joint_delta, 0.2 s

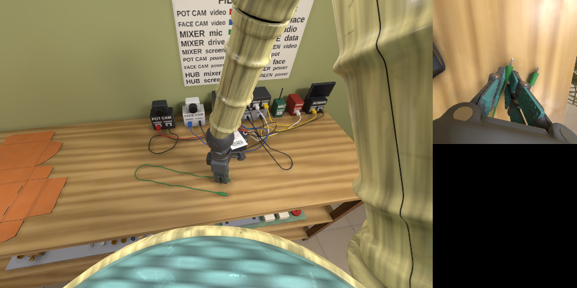R joints 143 -13 26 130 -32 -15 158, 495 2 32, 0 -4 -100, -99 16 -1, 11. Torso joints 692. Base. Head 3 48. Camera 130 5 639, 67 3 -75, 5 -100 0

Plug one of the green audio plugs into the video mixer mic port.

R517557491507459465420489 B500500500
